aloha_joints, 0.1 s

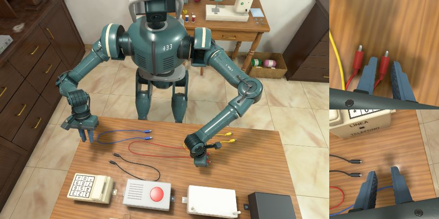R joints 49 48 -36 115 -126 102 43, 497 -261 148, 42 0 -91, 0 -100 0, 24. L joints 93 38 -116 90 -101 83 144, 495 281 15, 0 38 -93, 100 -2 0, 23. Torso joints 350. Base. Camera 793 133 888, -55 -8 -83, -11 99 -2
[1.622, 0.658, -2.024, 1.569, -1.768, 1.456, 2.510, 0.21, 0.860, 0.837, -0.625, 2.009, -2.205, 1.778, 0.755, 0.21, 0.350, 0.000, 0.000, 0.000]

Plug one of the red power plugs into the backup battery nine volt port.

[1.622, 0.655, -2.023, 1.567, -1.767, 1.456, 2.511, 0.00, 0.860, 0.837, -0.625, 2.009, -2.205, 1.778, 0.755, 0.21, 0.350, 0.000, 0.000, 0.000]
